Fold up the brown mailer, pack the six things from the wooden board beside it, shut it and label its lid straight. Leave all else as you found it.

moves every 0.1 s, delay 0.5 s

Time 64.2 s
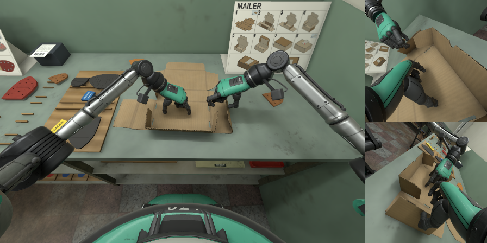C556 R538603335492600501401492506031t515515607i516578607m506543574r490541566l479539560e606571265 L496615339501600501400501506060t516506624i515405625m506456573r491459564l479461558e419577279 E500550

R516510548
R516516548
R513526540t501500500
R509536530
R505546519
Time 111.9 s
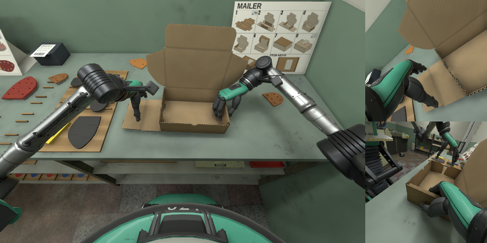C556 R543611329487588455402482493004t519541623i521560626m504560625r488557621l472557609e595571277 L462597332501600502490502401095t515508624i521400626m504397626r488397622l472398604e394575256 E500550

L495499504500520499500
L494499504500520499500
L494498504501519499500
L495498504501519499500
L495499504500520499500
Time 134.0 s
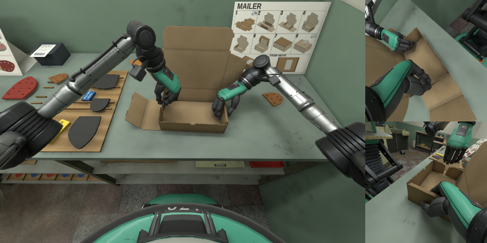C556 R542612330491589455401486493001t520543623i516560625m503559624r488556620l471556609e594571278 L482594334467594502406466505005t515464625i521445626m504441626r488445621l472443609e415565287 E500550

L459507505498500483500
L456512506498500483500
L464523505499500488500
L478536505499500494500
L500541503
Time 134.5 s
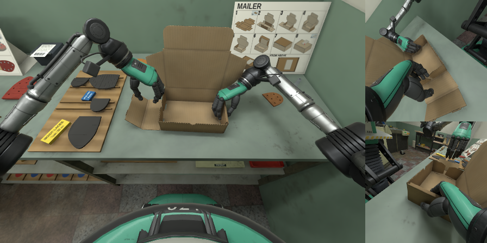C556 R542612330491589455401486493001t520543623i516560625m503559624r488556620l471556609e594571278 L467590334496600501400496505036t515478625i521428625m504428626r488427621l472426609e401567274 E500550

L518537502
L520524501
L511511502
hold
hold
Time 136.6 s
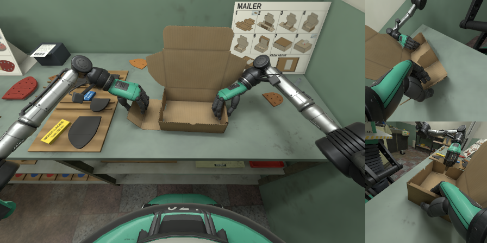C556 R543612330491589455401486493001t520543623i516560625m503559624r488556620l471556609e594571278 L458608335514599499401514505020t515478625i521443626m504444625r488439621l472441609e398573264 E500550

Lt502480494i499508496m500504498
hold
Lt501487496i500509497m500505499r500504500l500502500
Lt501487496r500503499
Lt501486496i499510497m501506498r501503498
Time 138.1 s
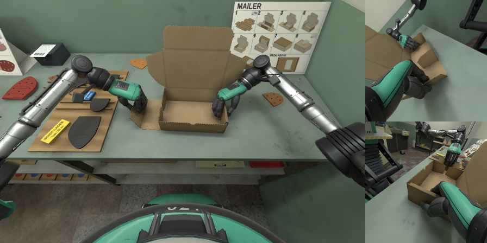C556 R542612330491589455401486493001t520543623i516560625m503559624r488556620l471556609e594571278 L458608335514599499401514505000t515466624i520453625m504452626r488452621l473451609e398573264 E500550

R502517498 L528481502501499515500
L532484501501499515500
L536487501501500516500m501506496l501503499
L538491501500500516500
L540496501500500516500
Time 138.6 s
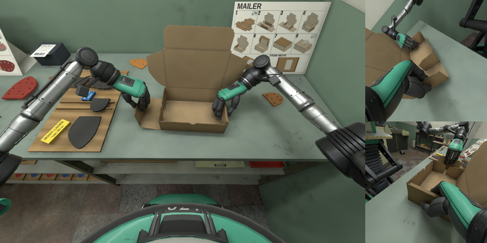C556 R543612330491589455401486493001t520543623i516560625m503559624r488556620l471556609e594571278 L463602335500600500400500505000t515465624i520453625m504452626r488451621l473451610e401570271 E500550

L530501502501500511500
L516504502m500503498r500502499
L505506503500499500500
Lt502478492i500508497
hold
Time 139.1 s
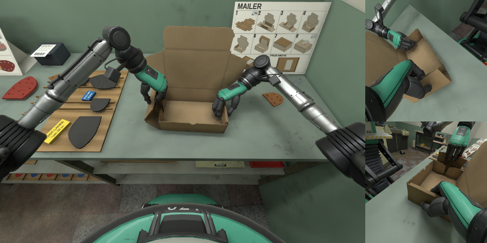C556 R543612330491589455401486493001t520543623i516560625m503559624r488556620l471556609e594571279 L478594334471596501404471505000t515467624i520454624m505454625r488452621l472449610e415566285 E500550

Lt502480493i500507497r500501500l500502499
Lt501490498i499503499m500501500l500501500
Lt500499500i499500500m500499500r500499500l500499500
Lt500501500i499499500r500498500l500499500
Li500498500m500497500r500497500l500499500
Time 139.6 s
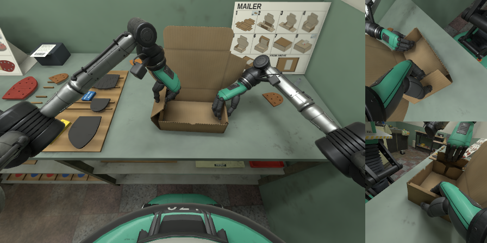C556 R543612330491589455401486493001t520543623i516560625m503559624r488556620l471556609e594571279 L483593334463593502407462504000t515469624i521454624m504454624r488453621l473449610e418565288 E500550

Lt500499499i500498499m500497500r500497500l500497500
Lt500499499i500492501m500495500r500496500l500495500
Lt500504499i500483500m500485501r500489500l498486500
L501502503t500511500i500482501m500479502r500485501l500484500
Lt500512500i500483501m500483501r500482501l500484499
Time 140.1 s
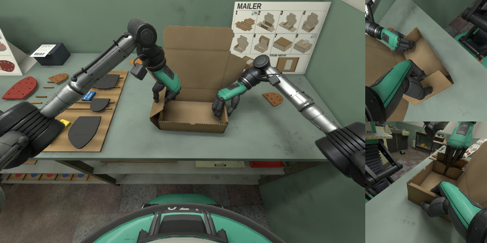C556 R542612330491589455401486493001t520543623i516560625m503559624r488556620l471556609e594571278 L483594334463593502407463504006t515474625i521453624m504454624r488451621l473449610e418565288 E500550

Lt499510499m500490500r500487500
Li500495500l500495499
hold
L497490501499500494500t500499500l500499500e490497496
L491476498499500486500t500497501
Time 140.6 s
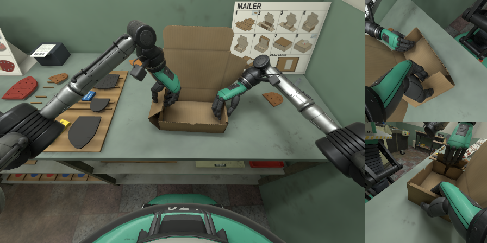C556 R542612330491589455401486493001t520543623i516560625m503559624r488556620l471556609e594571278 L483594334464593502407464504032t515482624i521436625m504434626r488437622l472433610e418566287 E500550

L485472498499500481500t500496501
L481480500498500480500t500495501
L479488503498500480500
L477493504498500481500t500497500
L474497505498500481500t500497500
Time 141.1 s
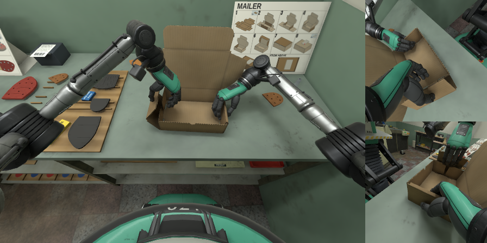C556 R542612330491589455401486493001t520543623i516560625m503559624r488556620l471556609e594571278 L483591333469595502405469504047t515490623i521428625m504428625r488427621l473425609e414565285 E500550

L471501505498500480500t500496500
L470504505498500480500t500495500
L470507505498500480500
L470509505498501481500
L469511505498500481500
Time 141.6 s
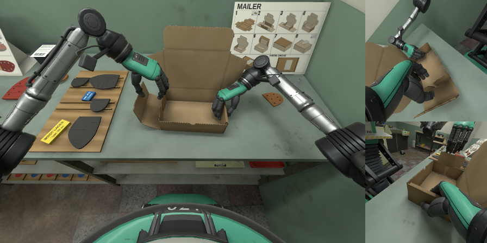C556 R542612330491589455401486493001t520543623i516560625m503559624r488556620l471556609e594571278 L473582332504600501400504505041t515484624i521428625m504428625r488427621l473425609e402568274 E500550

L468517505498500481500
L467525504498500481500
L474535504499500484500
L485544504499500488500
L505536503499501493500
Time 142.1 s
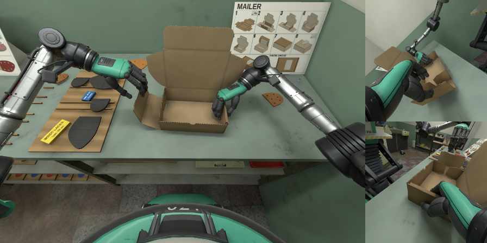C556 R542612330491589455401486493001t520543623i516560625m503559624r488556620l471556609e594571278 L459584333539592499408539505036t515479624i521428625m504428625r488427621l473425609e396573262 E500550

L525518501
L536502501
L538497501
L538496501m500499500e506505500
L538496500499500499500
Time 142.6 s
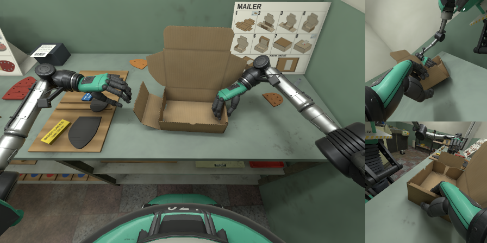C556 R543612330491589455401486493001t520543623i516560625m503559624r488556620l471556609e594571278 L447599334564577498423564504036t515479624i521428625m504428625r488427621l473425609e401580258 E500550

L538497500499500500500
L539499500500500502500i501499500
L535501501501500507500
L529503501501500514500
L522503501501499518500
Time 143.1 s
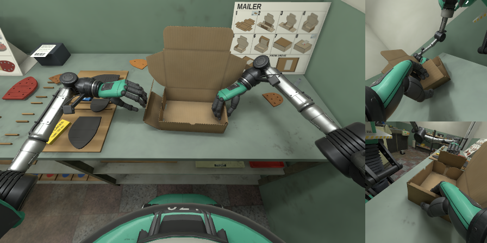C556 R542612330491589455401486493001t520543623i516560625m503559624r488556620l471556609e594571278 L464599333564576497424564504036t515479624i521429625m504428625r488427621l473425609e405584258 E500550

L517504502500499519500m499500501
L512505502500500519500
L509507502501500519500
L507511502501500519500t500499500
L507514502501500520500
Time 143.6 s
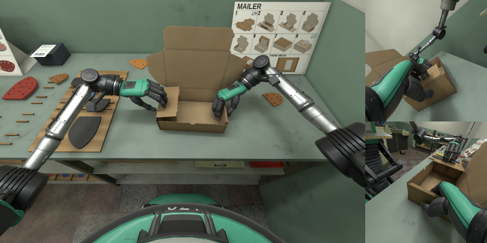C556 R542612330491589455401486493001t520543623i516560625m503559624r488556620l471556609e594571278 L481599332554584497416554505036t515479624i522428625m504427625r488427621l473425609e408584262 E500550

L506517503501500520500
L504520503501500519500t501497500m501501500
L502516503500500513500
L501508502500500506500i499500500
L501503502t500497499
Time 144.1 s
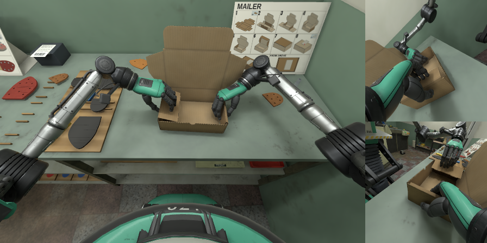C556 R542612330491589455401486493001t520543623i516560625m503559624r488556620l471556609e594571279 L484602332523597499403523505038t515480625i522428625m503427626r488427621l473425609e408579269 E500550

hold
L501502503499500500500l500501500
L500501502494501498500t500499500i500504500r500504500l500505500
L498501502487501496500t500500501
L496501501482502495500t501498500i501500500m500501499r500505500l500504500
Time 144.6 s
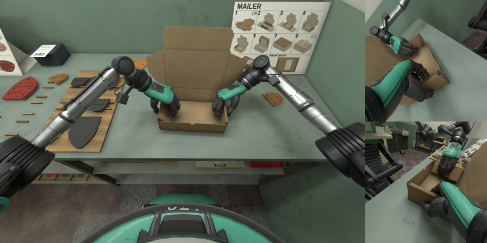C556 R542612330491589455401486493001t520543623i516560625m503559624r488556620l471556609e594571278 L485608332500600500400500505037t515480625i521428625m504428626r488427621l473425609e410577273 E500550

L495501501481502494500t501492499i500502499m500503499
L495502501481502494500r500501500
L495502501481502494500t500494499i500503500m500503500l500502500
L496502501481502494500m500503500
L495503500481502495500t501496499i500503500m500504499r501503499l500502500
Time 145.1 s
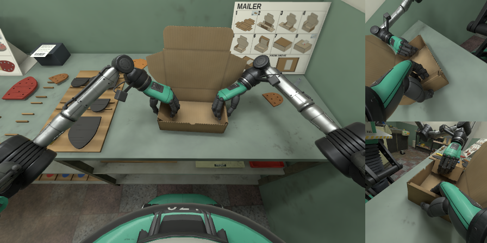C556 R542612330491589455401486493001t520543623i516560625m503559624r488556620l471556609e594571278 L484608331504599489400504506036t515480625i521429625m504427626r487430621l473430609e413577275 E500550

L496505501486501497500t501494499i500504499m500505499r501502500l500501500
L496507501t501494499i500505499
L496509501t500494499i500505499m500505499
L497510501t500494499i500506499m500505499r500503499
L497511501t500494499i500507499m500506499l500502500
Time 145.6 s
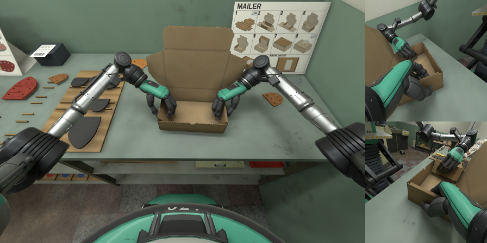C556 R542612330491589455401486493001t520543623i516560625m503559624r488556620l471556609e594571278 L482608329514589457402519506026t515472623i521432625m504430625r487429622l472431609e419576280 E500550

L497512501t500494498i499508498m500507498r500503499l500502500
L497512501t500493498i499509498l500502500
Lt499493498i499509498m500506499r500501500
Lt499493498i500509498l500501500
Lt499492497i500510497m500506499r500501500l500501500
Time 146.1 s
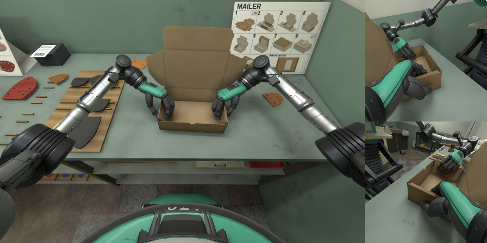C556 R542612330491589455401486493001t520543623i516560625m503559624r488556620l471556609e594571279 L481609329516585450403522505018t516466623i521434625m504432625r488431621l473431609e421576281 E500550

Lt499490497i500511497l500501500
Lt499489497m500506499l500501500
Lt499488496i499511497r500501500l500502500
Lt499487495i499512496m501507498
Lt499486495i499513496r500501500
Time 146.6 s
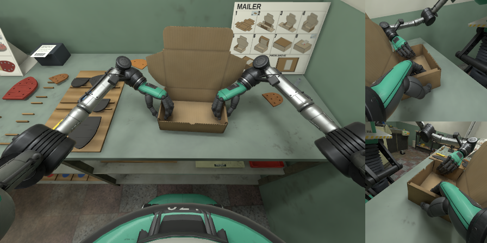C556 R542612330491589455401486493001t520543623i516560625m503559624r488556620l471556609e593571279 L480610329516585450403522506013t517463622i521436625m504435624r488433621l472434609e421576281 E500550

L498508502t499485494i499514496m500507498r500501500l501502500
L497508502
Lt499483493i499515495m500508497r500502500
Lt499482493i500516495l500502499
Lt500481492i500516494m501508497r500502500
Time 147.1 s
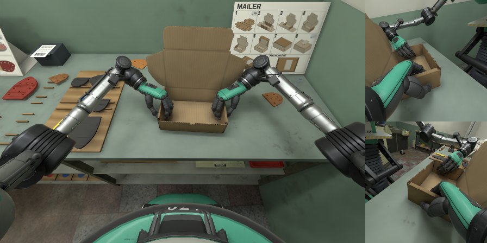C556 R542612330491589455401486493001t520543623i516560625m503559624r488556620l471556609e594571279 L480610329516585450402521506010t517462622i521437624m504437625r488434621l472436609e421576281 E500550

Lt500480492i500517494r500502500
Lt500479491i499518493m500509497r500502500
Lt500478490r500502500
hold
Lt499477489i498518493m501508497r500503499l501500500
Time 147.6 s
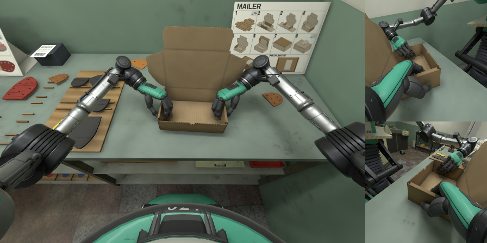C556 R542612330491589455401486493001t520543623i516560625m503559624r488556620l471556609e593571279 L480610329515586451402521506007t517461621i521438625m504439624r488437621l472438609e420576281 E500550

Lt500476488m501508497
L501509501t498482493i499514495m500506498r500501500
L502511501t498487495i500511496m500504498
L503512501t497491497i500509497m500503499r500499501
L504514501t500490497i500507498l500499501
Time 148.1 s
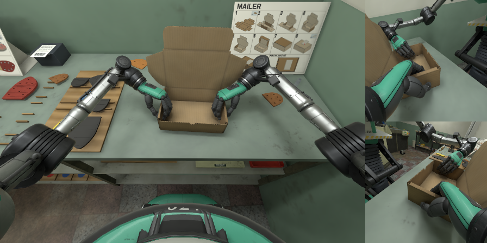C556 R542612330491589455401486493001t520543623i516560625m503559624r488556620l471556609e594571279 L480610329515586451402521507004t517459621i522440624m504441624r488439621l472439608e420576281 E500550

L504517501t500492497i500506498m500502499
L504519501t499493498
L503519500t498494498i500505499m500501500l500501500
L503519500i500504499
Lt497494498
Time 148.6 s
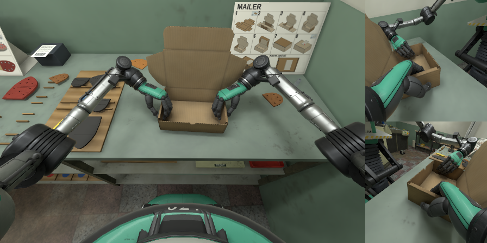C556 R543612330491589455401486493001t520543623i516560625m503559624r488556620l471556609e594571279 L480611329515586451402521507004t517460622i521441624m504442624r488440621l473438609e421576281 E500550

Li499503499l500501500
hold
hold
Ll501501500
Li500502499
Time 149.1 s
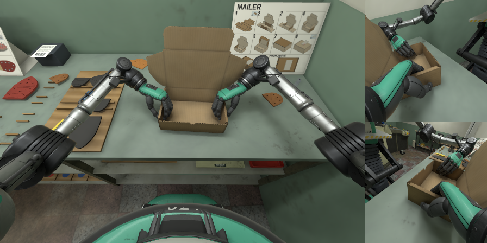C556 R543612330491589455401486493001t520543623i516560625m503559624r488556620l471556609e594571279 L481612330516587454403522507005t520463622i521442624m504443624r488440621l472439609e421577281 E500550

L500515500493499506500t497494498
L499515500493499510500l501501500
L497515500493499512500t497494499
L497515500493499511500
L497515500
Ll500501500
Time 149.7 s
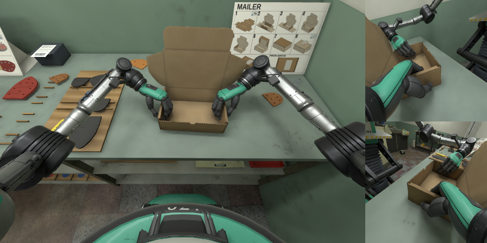C556 R543612330491589455401486493001t520543623i516560625m503559624r488556620l471556609e594571279 L481612330516588455403521507005t520463622i521442624m504443624r488440621l472440609e420577281 E500550

L500516500492500497500
L502516500492500493500
L502516500492500495500t498495498i500505499l501502499
hold
hold
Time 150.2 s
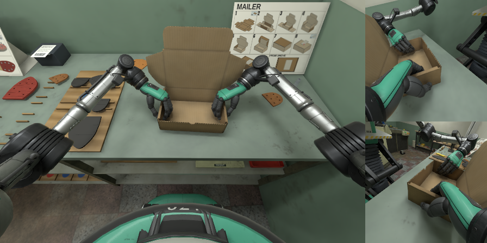C556 R542612330491589455401486493001t520543623i516560625m503559624r488556620l471556609e593571279 L480612330506589456401510506005t518461623i521440625m504440625r488440621l472441610e419576281 E500550

Rt500525487i503482493m501494497r500498499 L500515499492499502500t498495499i500503499
Rt500507497i502495499m500498499r500499500l501500500 Lt500499500i500501500
Rt500499500i500501500m500501500r500501500l500501500 Lt500501500i500499500m500499500r500499500l500499500
Rt500499500i499501500m500501500r500502500l500502500 Lt500501500i500498500m500498500r500498500l500498500
Rt499499500i499502500m500502500r500502500l500503500 Lt500501500i500497500m500497500r500497500l500497500
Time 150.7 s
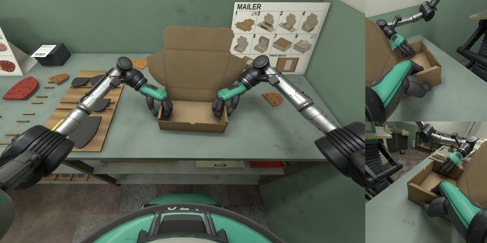C556 R542612330491589455401486493001t520543623i516560625m503559624r488556620l471556609e594571279 L480612330513588455402518507005t519462623i521442625m504442624r488440621l472443609e420577281 E500550

Rt499499500i499502500m500503500r500503500l501503500 Lt500502500i500497500m500497500r500497500l500497500
Rt498492500i500506499m500506500r500506500l500508500 Lt499507500i500493500m500492500r500494500l500493500
Rt496482501i502510500m500511501r500511501l501511500 L500515499t497515501i500488501m500487501r500489500l501485501
Rt496478501i501514500m500515501r500512501l502515501 Lt497519501i500483501m500483501r500485500l504479500
Rt497479501i503517501m501518501r500515501l503518500 Lt498518501i500483501m500483501r500484500l504475498
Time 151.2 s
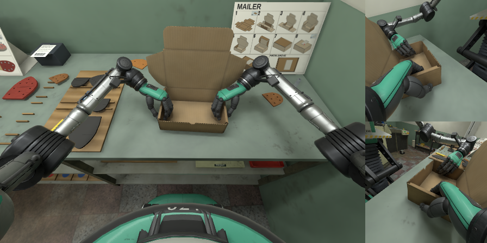C556 R542613330491589455401487493006t520540623i516562626m503560624r487558621l470558609e594571279 L481612330514589456402519507009t519465623i521440625m504441624r488438621l471441609e420577280 E500550

Rt498486500i503513500m501514500r500513500l501516500 Lt499512500i500489500m500489500l502487499
Rt499492500i503506500m501507500r500512500l502511499 Ll500497500
Rm500501500 Ll499501501
Ri501500500r500503500
R504509498 L499510499e503498504
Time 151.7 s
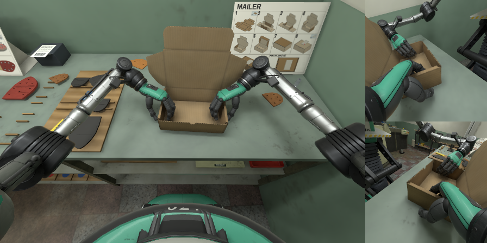C556 R542613330491589455401487494046t516517624i517578626m503578625r487573622l471576610e594571279 L481612330514589456402519506048t516484625i521421626m504421625r488421621l473417609e420577280 E500550

R503488497 L499490498e498494505
R503466497 L499469497
R501447498 L501450496
R501444495498501500500 L500446495497499501500
R505455493502505498500e517486495 L498456495501496502500
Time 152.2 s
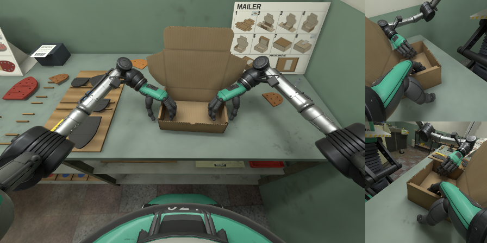C556 R542613330491589455401487494060t515509624i521585626m504584625r487585622l472586609e594571278 L481612330514588456402519506060t515490624i521416626m504416625r488416621l472413609e420577280 E500550

R510470492505509497500e525488485 L497468498504492503500
R514483491508512496500 L496481500507488505500
R517491490510514495500 L496488500508486506500
R518494489511515494500 L496491499509485507500
R518495488511515494500 L496492499509485507500
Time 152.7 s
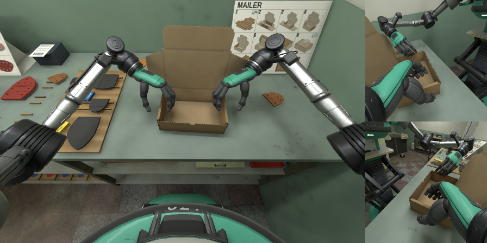C557 R544590327491587452401488498060t515509624i521585626m504584625r487585622l473587609e599566277 L480591327513587452401516503060t515491624i521416626m504416625r488416621l472413609e415572281 E500550

R517495489511515494500 L496492499510485506500
R517495490511516494500 L495492500510485506500
R518495490512516494500 L495492500510485507500
R518495489512515494500 L496492500509485507500
R517495489511515494500 L496492500509485506500
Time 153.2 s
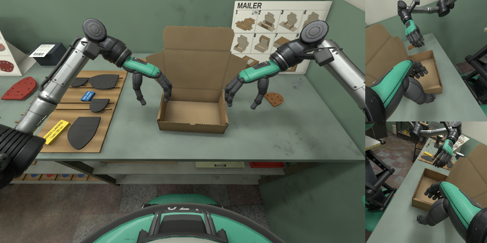C557 R552585322490595471402497521060t515509624i521585626m504584625r487585622l473587609e615560261 L478584327512594468402506480060t515491624i521416626m504416625r488416621l472413609e406570275 E500550

R517495490510515494500 L496492500510485506500
R520497493507516496500 L496493500510485507500
R524499496503518498500e497431475 L497493500509486506500
R527500499501520500500e492448479 L498496500505492504500
R528500500500520500500e491461482
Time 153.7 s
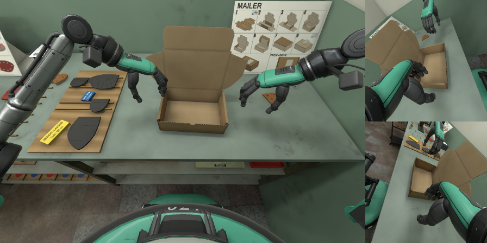C557 R561582318496600493412500547060t515509624i521585626m504584625r487585622l473587609e628542241 L475579328507599487411501455060t515491624i521416626m504416625r488416621l472413609e398568270 E500550

R529501500500520500500e490468484 L500500500500500500500
R528500500500520500500
R528500499500520500500
R527500500500520500500
R527500500500520499500
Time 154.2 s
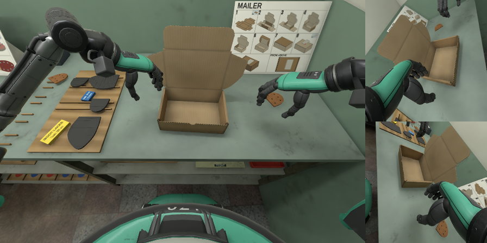C557 R573581316500600500431500573060t515509624i521585626m504584625r487585622l473587609e627510228 L474577329500600500420500440060t515491624i521416626m504416625r488416621l472413609e395566268 E500550

R525500500500518499500
R515500500500511500500
hold
hold
hold
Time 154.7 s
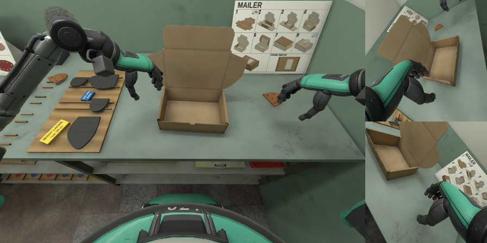C557 R587581316500600500461500592060t515509624i521585626m504584625r487585622l473587609e621496222 L474576329500600500420500440060t515491624i521416626m504416625r488416621l472413609e395565268 E500550

R500500499
hold
R500500499 L499500498
hold
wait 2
B500500499
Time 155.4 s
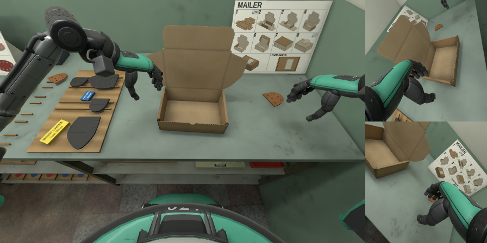C557 R591581316500600500470500596060t515509624i521585626m504584625r487585622l473587609e619493222 L474576329500600500420500440060t515491624i521416626m504416625r488416621l472413609e395565268 E500550

B498503490
B496508474
B494513456
L498499498 B493516443
B491519434
B490520431
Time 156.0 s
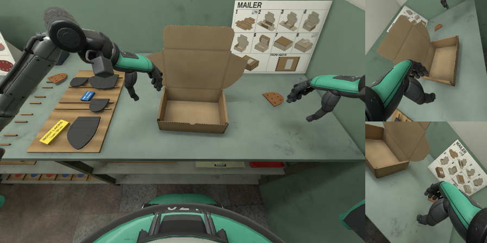C557 R591581316500600500470500596060t515509624i521585626m504584625r487585622l473587609e619493221 L473576328500600500420500440060t515491624i521416626m504416625r488416621l472413609e394565267 E500550

B491520432
B492518440
B494514452
R500500501 B496509469
B498504486
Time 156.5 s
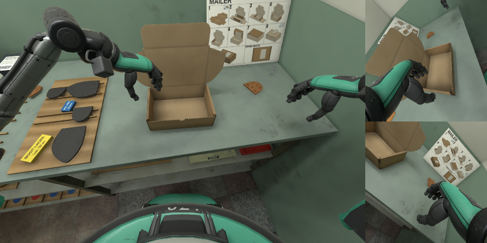C557 R591581316500600500470500596060t515509624i521585626m504584625r487585622l473587609e619493222 L473576328500600500420500440060t515491624i521416626m504416625r488416621l472413609e395565267 E500550

L502500501500500501500
hold
hold
hold
L499503499
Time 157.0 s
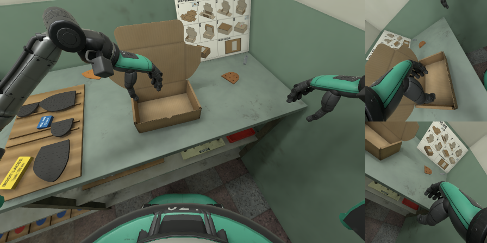C557 R591581316500600500470500596060t515509624i521585626m504584625r487585622l473587609e620493222 L473576328500600500420500440060t515491624i521416626m504416625r488416621l472413609e395565268 E500550

L497521498
L492537496500499500500
L477533493500493500500
L461518491500486500500
L450507490500483500500
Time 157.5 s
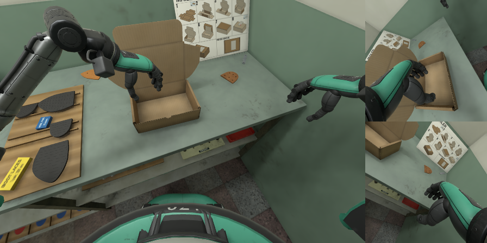C557 R591581316500600500470500596060t515509624i521585626m504584625r487585622l473587609e619493222 L473577328500600500420500440060t515491624i521416626m504416625r488416621l472413609e395565268 E500550

L448503490500484500500
L455501491500486500500
L463500493500488500500
L466500494500489500500
L467501497500489500500e491409484
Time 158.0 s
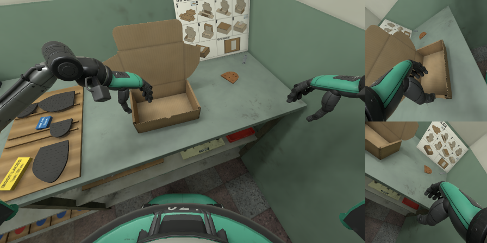C557 R591581316500600500470500596060t515509624i521585626m504584625r487585622l473587609e619493222 L459589325500600500431500428060t515491624i521416626m504416625r488416621l472413609e384562251 E500550

L467501499499489500500e501416491
L463499503500488500500e507440491
L458499509500486500500
L453500516500485500500
L450500521500484500500
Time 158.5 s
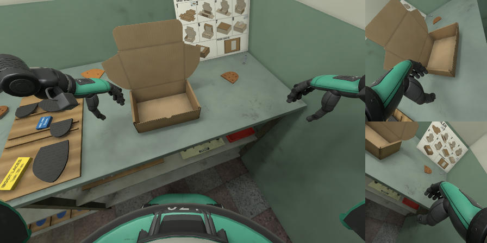C557 R591581316500600500470500596060t515509624i521585626m504584625r487585622l473587609e619493222 L439590321500600501448501414060t515491624i521416626m504416625r488416621l472413609e373529236 E500550

L450500523500483500500
L451500523500483501500
L451500522500483501500
L450500522501483501500
L450501523501483501500
